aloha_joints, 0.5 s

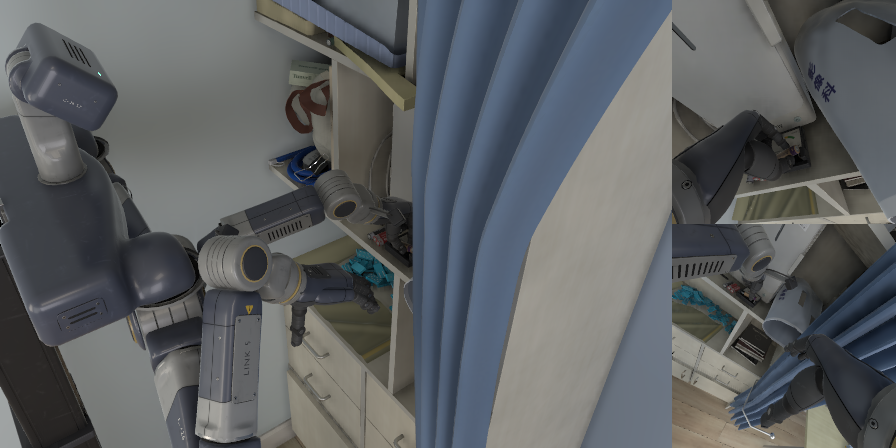R joints 99 76 -28 136 100 -104 31, 288 -314 133, 14 0 -99, 99 0 14, 96, tips 15 -12 123, 21 106 124, 4 106 125, -13 107 122, -28 104 102. L joints -75 83 72 63 -93 -55 34, 584 -154 38, 23 -10 -97, -95 -22 -20, 2, tips 15 -36 124, 16 -60 126, 7 -45 63, -10 -42 56, -22 -42 51. Torso joints 736. Camera -62 -853 778, 45 67 -59, 82 -57 -2
[-1.316, 1.441, 1.265, 1.097, -1.616, -0.967, 0.593, 0.02, 0.015, -0.036, 0.124, 0.016, -0.060, 0.126, 0.007, -0.045, 0.063, -0.010, -0.042, 0.056, -0.022, -0.042, 0.051, 1.728, 1.329, -0.495, 2.377, 1.745, -1.823, 0.534, 1.00, 0.015, -0.012, 0.123, 0.021, 0.106, 0.124, 0.004, 0.106, 0.125, -0.013, 0.107, 0.122, -0.028, 0.104, 0.102, 0.736]

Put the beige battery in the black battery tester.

[-1.317, 1.441, 1.265, 1.098, -1.616, -0.968, 0.592, 0.07, 0.016, -0.032, 0.124, 0.015, -0.064, 0.126, 0.007, -0.045, 0.063, -0.010, -0.042, 0.057, -0.022, -0.042, 0.051, 1.728, 1.330, -0.494, 2.377, 1.745, -1.823, 0.534, 1.00, 0.015, -0.012, 0.123, 0.021, 0.106, 0.124, 0.004, 0.106, 0.125, -0.013, 0.107, 0.122, -0.028, 0.104, 0.102, 0.736]
